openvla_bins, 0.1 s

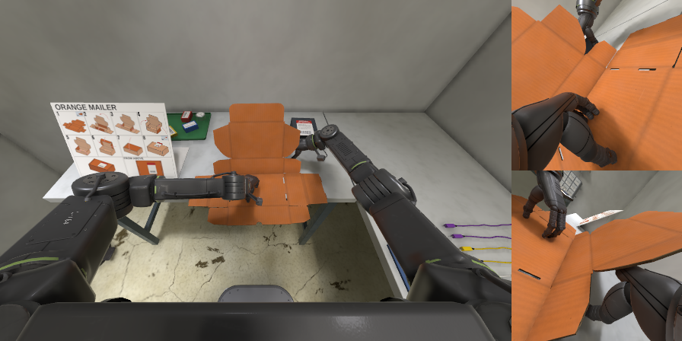R 140 -58 760, -26 53 80, -92 -39 -4, 81, tips 18 24 104, 22 121 81, 4 129 85, -15 121 82, -33 103 71. L -15 87 677, 0 61 79, -37 74 -57, 60, tips 13 -2 105, 18 -75 105, 4 -76 105, -11 -76 102, -23 -77 91. Base. Head 0 52. Camera 1449, 0 -62 -78

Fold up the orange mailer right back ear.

127 130 120 127 125 120 255 128 128 128 128 129 126 128 128 128 128 128 128 128 128 128 128 128 128 128 128 128 181 128 128 128 128 128 128 128 128 128 128 128 128 128 128 128 128 128 128 128 128
